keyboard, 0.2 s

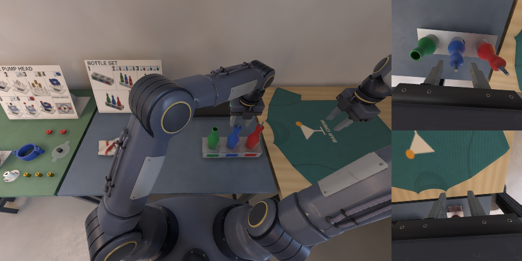R 526 462 358, 0 100 0, 0 0 -100, 42. L 178 496 381, 0 100 0, 100 0 1, 52. Base. Head 0 55. Camera 733, 0 82 57, 100 0 0

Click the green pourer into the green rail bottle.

L> a16 r33 w5 z4
